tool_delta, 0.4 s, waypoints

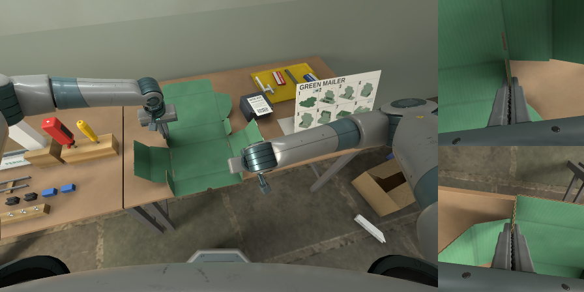R 81 674 360, -10 91 40, -97 0 -24, 2. L -222 673 506, -4 99 12, -97 -1 -23, 2. Base. Head 0 56. Camera 737, 0 83 56, 100 0 0

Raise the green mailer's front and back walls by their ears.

R479499510500539501498 L524500491501461501498 B500500500 E500500
